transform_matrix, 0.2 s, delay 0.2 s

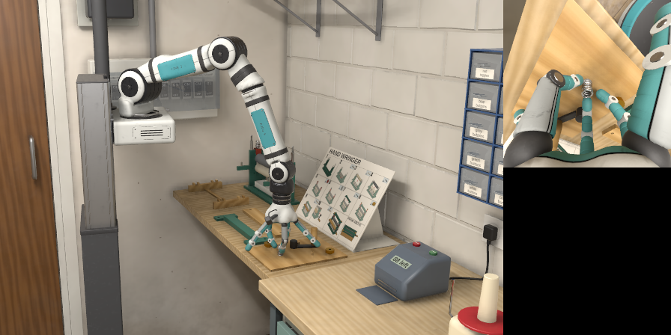R 468 -333 880, 0 0 -100, 8 100 0, 32, tips 0 -24 147, 112 -36 129, 14 19 147, -14 19 147, -113 -37 129. Base. Camera -77 -2045 1598, 24 94 -25, 97 -25 1
matrix: -0.996 0.085 -0.003 0.468 0.085 0.996 0.000 -0.333 0.003 0.000 -1.000 0.880; gripper: 0.032; thumb: 0.000 -0.024 0.147; index: 0.112 -0.036 0.129; middle: 0.014 0.019 0.147; ring: -0.014 0.019 0.147; little: -0.113 -0.037 0.129
base: 0.000 0.000 0.000

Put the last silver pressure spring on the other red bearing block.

matrix: -0.996 0.085 -0.002 0.468 0.085 0.996 0.000 -0.333 0.002 -0.001 -1.000 0.880; gripper: 0.020; thumb: 0.000 -0.016 0.147; index: 0.112 -0.037 0.130; middle: 0.011 0.015 0.147; ring: -0.011 0.015 0.147; little: -0.113 -0.037 0.128
